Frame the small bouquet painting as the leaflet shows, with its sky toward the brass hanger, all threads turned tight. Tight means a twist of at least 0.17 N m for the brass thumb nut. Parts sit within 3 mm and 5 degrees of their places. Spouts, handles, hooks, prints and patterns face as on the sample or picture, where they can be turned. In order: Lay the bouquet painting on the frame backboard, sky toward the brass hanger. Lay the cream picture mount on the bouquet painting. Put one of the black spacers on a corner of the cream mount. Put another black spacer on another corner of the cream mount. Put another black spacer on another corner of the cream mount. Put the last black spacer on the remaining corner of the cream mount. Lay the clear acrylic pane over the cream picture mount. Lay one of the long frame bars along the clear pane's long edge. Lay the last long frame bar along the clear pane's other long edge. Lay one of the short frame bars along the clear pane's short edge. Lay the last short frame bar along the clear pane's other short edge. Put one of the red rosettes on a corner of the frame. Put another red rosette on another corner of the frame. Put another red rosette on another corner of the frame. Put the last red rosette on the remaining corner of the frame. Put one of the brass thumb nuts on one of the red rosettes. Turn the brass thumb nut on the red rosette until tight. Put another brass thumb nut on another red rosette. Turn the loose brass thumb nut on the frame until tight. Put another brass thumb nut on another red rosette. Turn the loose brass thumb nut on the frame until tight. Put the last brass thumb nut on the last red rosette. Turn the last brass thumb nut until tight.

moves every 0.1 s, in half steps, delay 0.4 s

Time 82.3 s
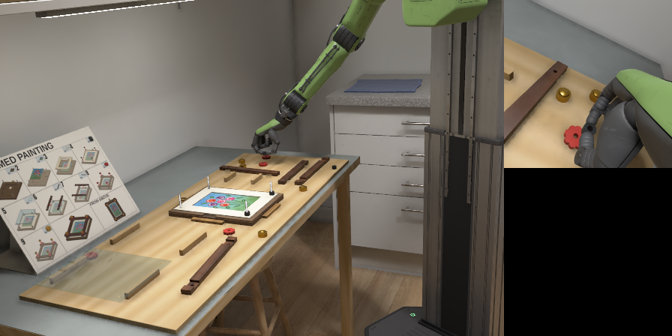C517 R497645758489598484412497547003t518533607i518558609m507544565r490542558e577547763

R449456422505500504500
R447458421503500504500
R447458421503502504500
R449458422
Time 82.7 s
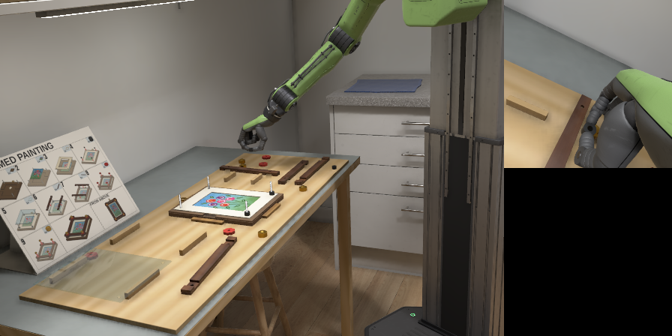C517 R486635741485598488412492548003t518533607i518558609m507544565r490542558e573550759

R451458423503500499500
R452458421
R450456420501498498500
R447456421499496497500
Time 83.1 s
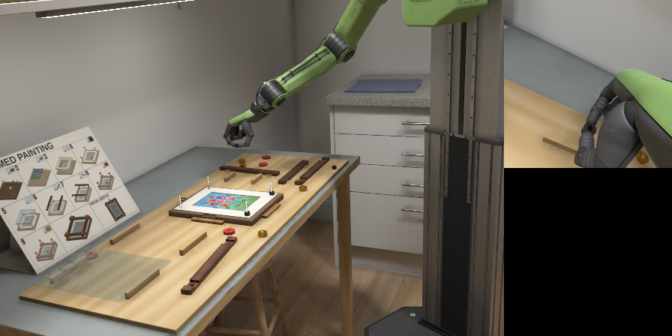C517 R474626724482598490413489548003t518533607i518558609m507544565r490542558e567556750

R449458422499494497500
R452460421497494496500
R453460419498492495500
R452458421498492495500
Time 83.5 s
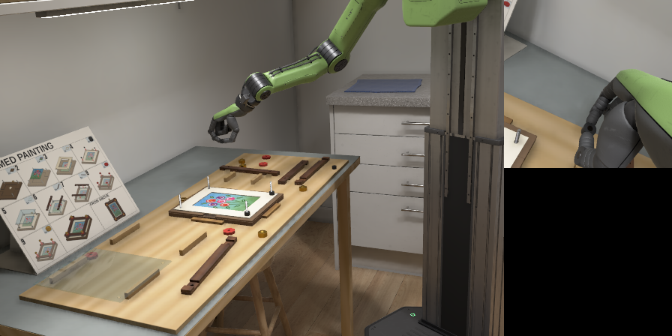C517 R463617707484598490412490547003t518533607i518558609m507544565r490542558e558561736

R452456421495490496500
R455458420495488497500
R455458420495488497500
R455458420495486496500
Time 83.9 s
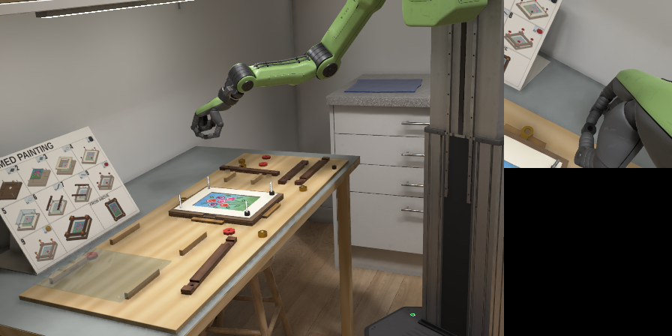C517 R453608690488599488409494542003t518533607i518558609m507544565r490542558e548561719

R457458419496486498500
R461456421496484498500
R471468432496486498500
R480490450498488499500
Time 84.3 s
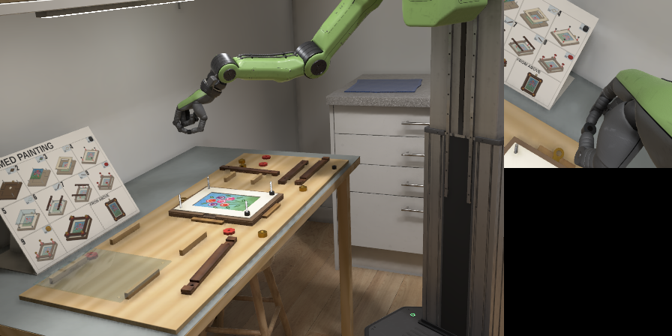C517 R443599672492598484406498534003t518533607i518558609m507544565r490542558e538555703

R490504471t500503499i501494497m500501500r500501499
R497502487497498501500
R500500500499500502500
hold
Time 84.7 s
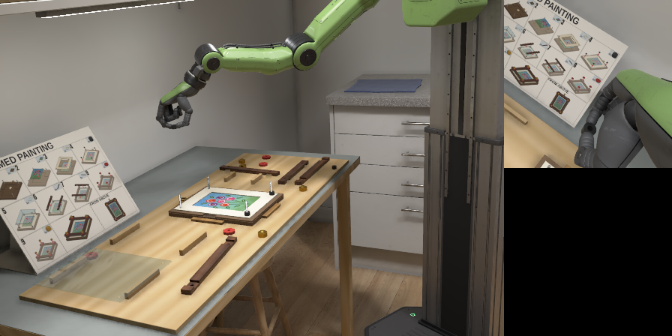C517 R437593657496598481403500524003t518533607i518558609m507544565r490542558e531547691

R500500500
R501504498
R501512498e500510500
R500522500e500524500
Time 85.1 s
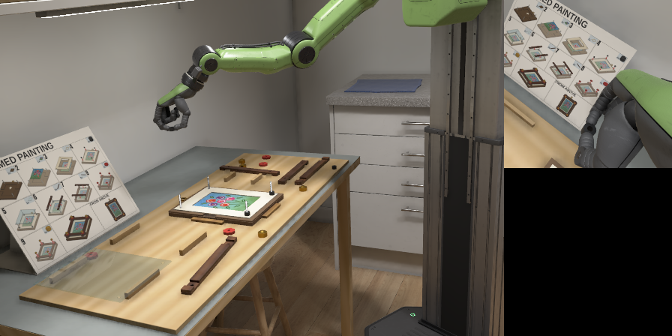C517 R436593656495598481403500523004t518533607i519558609m506545565r490542557e531547690

R500534500e500536500
R500542500e500540500
R500552500e501540498
R500548500e501540498
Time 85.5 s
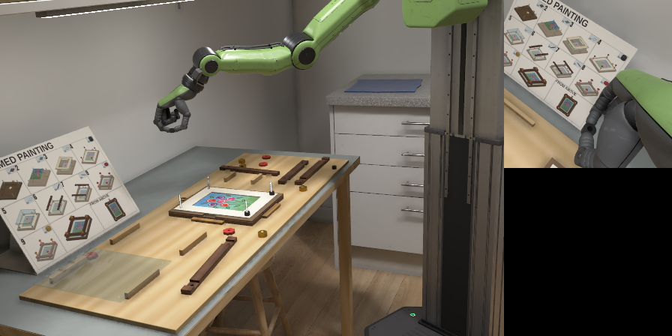C517 R436596656495598481403500522004t518533607i519558609m506545565r490542557e531549690

R500542500e500540500
R500538500e500540500
R500540500e500540500
R500542500e500540500
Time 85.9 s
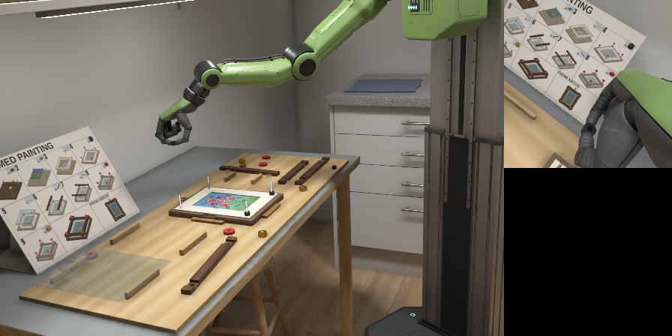C517 R436606656496598480403500522004t518532607i519558609m506545565r490542557e531558690

R500540500e500540500
R501538498e500540500
R501540498e500540500
R501540498e500540500
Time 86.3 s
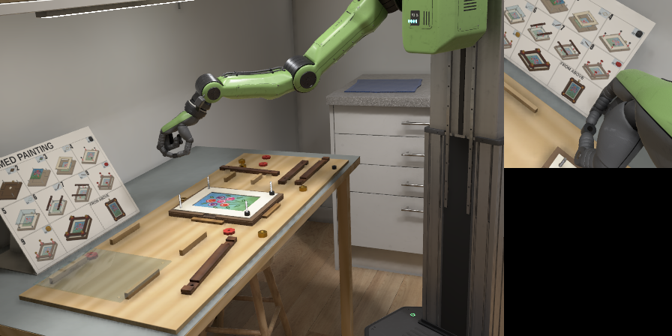C517 R436615656496598480403500522004t518532607i519558609m506545565r490542557e531567690

R500540500e500540500
R500540500e500540500
R500540500e500540500
R500538500e500540500
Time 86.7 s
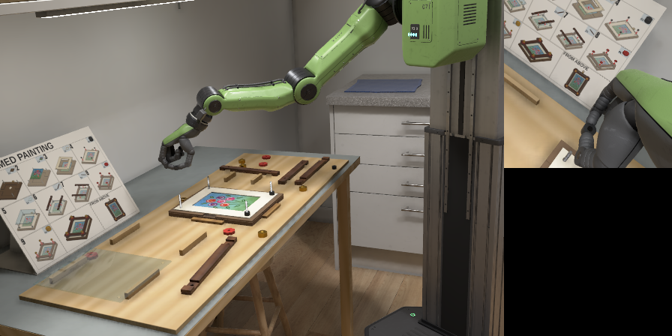C517 R436624656496598480403500522004t518532607i519558609m506545565r490542557e531576690

R500538500e500540500
R500534500e500540500
R501526498e500538500
R500512500e500522500
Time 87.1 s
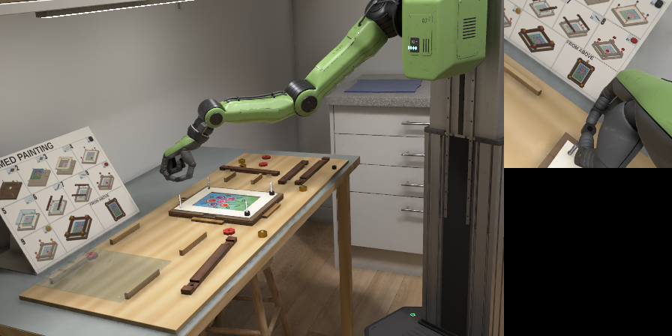C517 R436633656496598480403500522004t518532607i519558609m506545565r490542557e531585690

hold
hold
R503502499
hold
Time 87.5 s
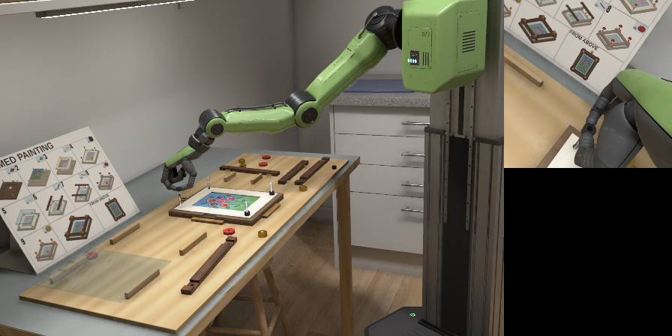C517 R436638656496598481403500523004t518532607i519558609m506545565r490542557e531592690

hold
R500504500
R500510500
R500514500500498500500
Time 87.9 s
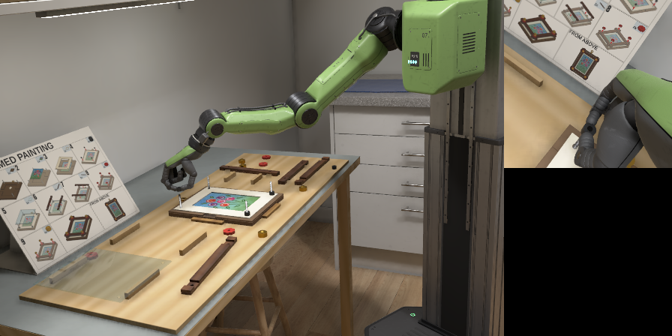C517 R436638656495598481403500523004t518532607i519558609m506545565r490542557e531592690

R500514500
R500510500
hold
hold
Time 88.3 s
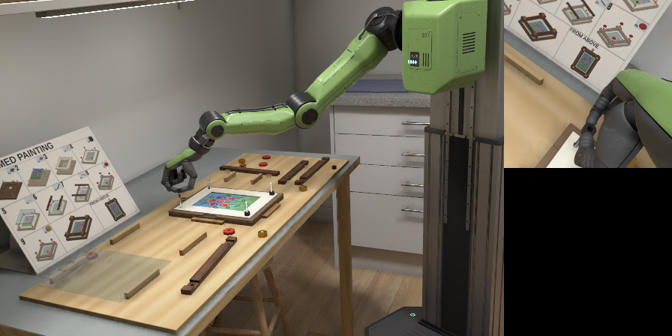C517 R436640656496598481402500522004t518532607i519558609m506545565r490542557e531592690

R500504500
R500520500500498500500
R501538498500496500500
R501544498
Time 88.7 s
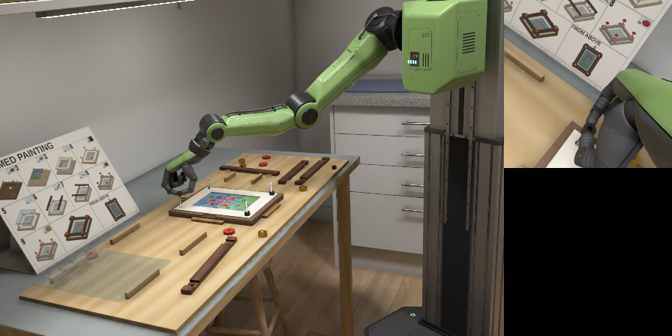C517 R436641656496598481402500522004t518533607i519558609m506545565r490542557e531592690

R500538500500498500500
R500522500500498500500
hold
hold
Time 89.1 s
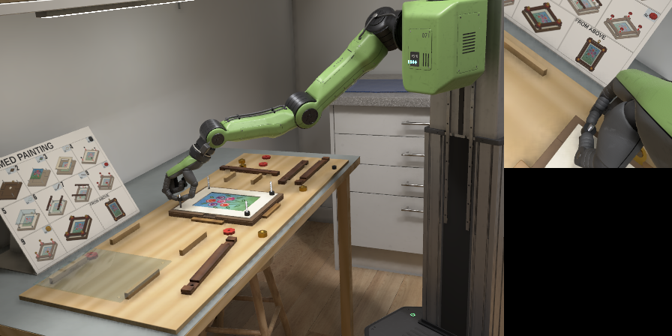C517 R436648656496598481402500520004t518533607i519558609m506545565r490542557e530591688

hold
Rt500502499i501495497
Rt500501500i500498499
Rt500499500i500501500
Rt500498500i500502500
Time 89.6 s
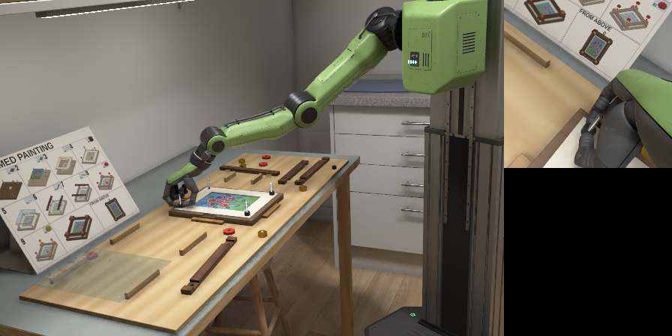C517 R436651656496598480402500519004t518532607i519558609m506545565r490542557e530591688

Rt500496501i500503500
Rt500495500i500504500
Rt500493500i499509499m500499504r500499504
Rt500497499i499507499m500500506r500498506
Rt499499499m500500506r500498506
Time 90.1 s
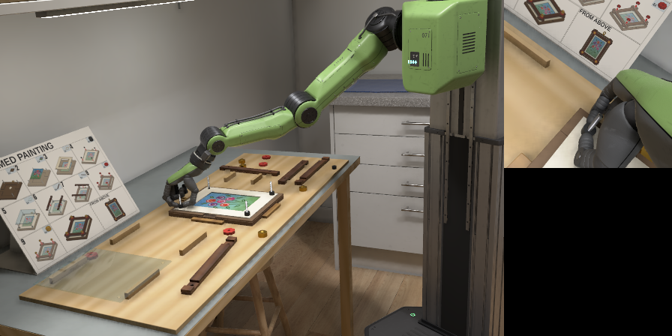C517 R436651656496598480402500519006t518531607i518560609m506545565r490542557e530591688

Rm500500506r500499505
R500496500
R500476500500502500500r500500502
R503452499500504500500
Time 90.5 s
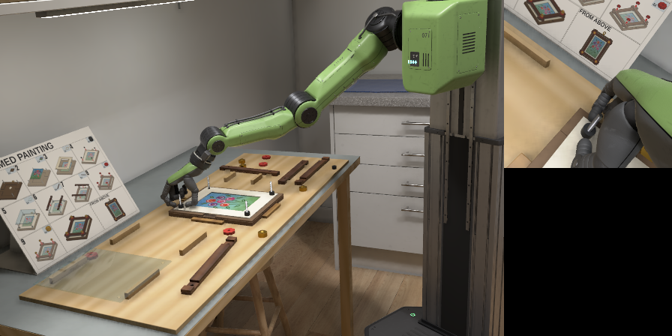C517 R436651656496598481402500519016t518525607i518568608m506544569r490541562e530591688

R511434492502500501500r500500501
R521432484504496500500
R546454465509484500500
R568480447512470499500
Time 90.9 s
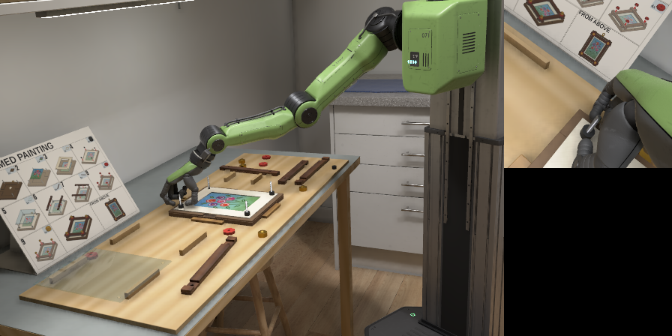C517 R436647656496598481402500520016t517525607i517568608m506544574r490540565e531592689

R585492444514464498500
R592488449513464500500
R598486455512466499500
R602484461512466499500
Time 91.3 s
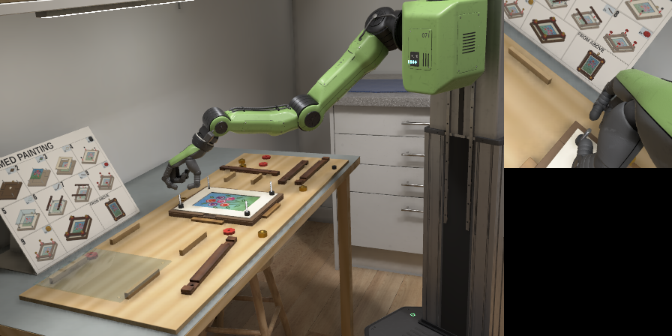C517 R443636651497599485401499512016t517525607i517568608m506544574r490540566e536598690

R602482470511466501500
R598482477509470500500
R581484484506476501500
R560486491504482500500
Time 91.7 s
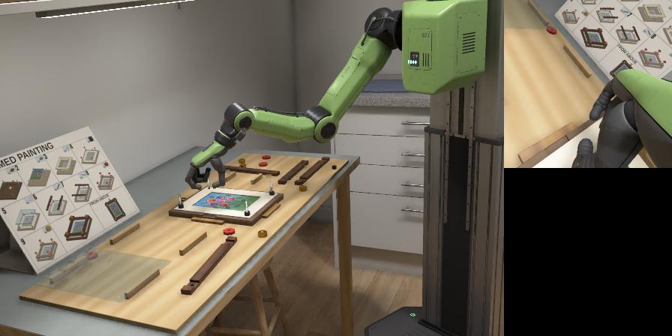C517 R463633641500600494401499486016t517525607i517568608m506544574r490540566e547607689

R532494493503490499500
R511498496
hold
hold
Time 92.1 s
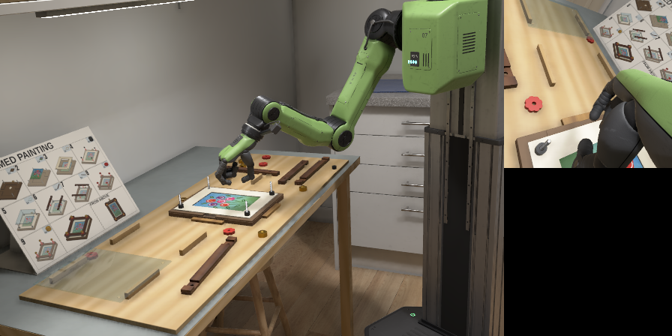C517 R482629638499600499406499466016t517525607i517568608m506544574r490540566e557613689

hold
B494500495
B484500487
B472501478
R506496507 B462501470
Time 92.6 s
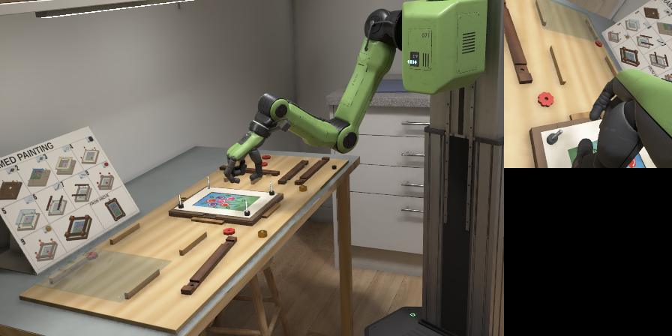C517 R485628638500600500407500463016t517525607i517568608m506544574r490540566e558613689

B452502463
B445502457
R502498501 B439503452
B435503449
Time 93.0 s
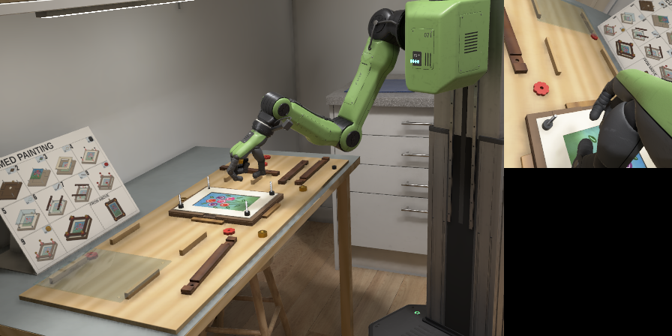C517 R489629650500600500405500468016t517525607i517568608m506544574r490540566e567613700

B434503447
B434503448
B436503449
B441503453
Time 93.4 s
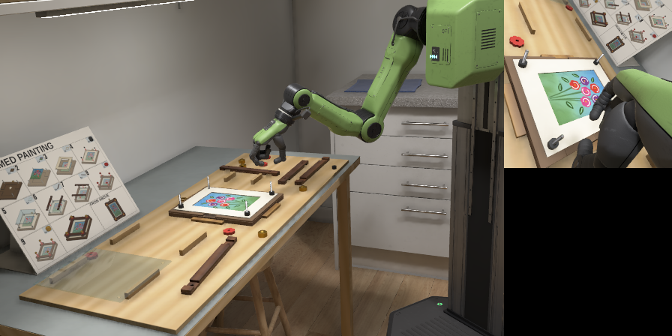C517 R508629683500600500402500481016t517525607i517568608m506544574r490540566e593613723

B448502459
B456502466
B465501473
B476501481
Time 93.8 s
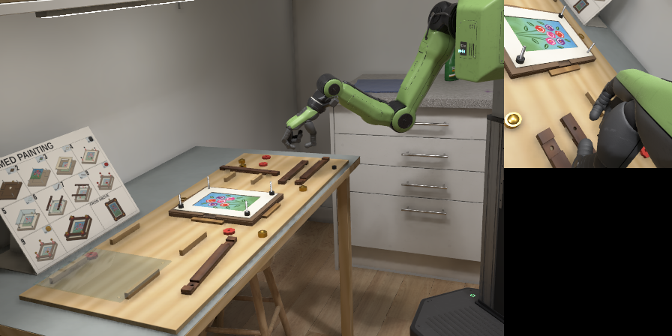C517 R535628718500600500400500497016t517525607i517568608m506544574r490540566e625613744

R496502498 B487501490
hold
hold
hold
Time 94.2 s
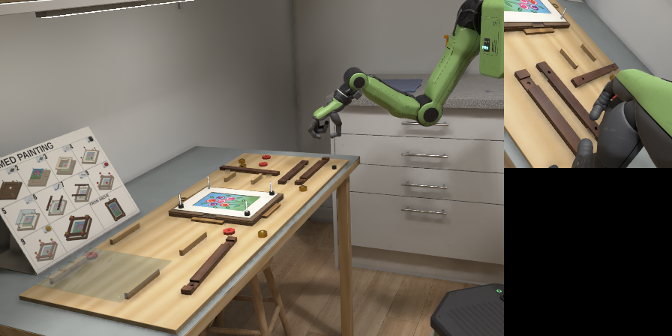C517 R555628737499600500400499506016t517525607i517568608m506544574r490540566e644613753

hold
R502498500
hold
hold
